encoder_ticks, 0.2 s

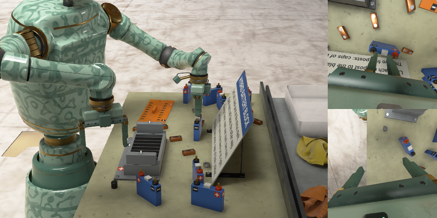R joints 123 64 -120 112 -112 92 -117, 461 -334 208, -1 1 -100, 72 70 0, 110. L joints 53 37 -43 101 105 -135 111, 500 237 109, 0 -1 -100, -31 95 -1, 26. Torso joints 258. Base. Camera 1271 -1441 875, -45 81 -38, 88 48 -2
3444,2780,680,3320,774,3092,715,110,2646,2468,1553,3196,3244,515,3315,26,258,0,0,2048

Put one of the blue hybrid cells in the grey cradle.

3444,2780,680,3321,774,3092,716,110,2626,2469,1564,3194,3219,531,3292,26,258,0,0,2048
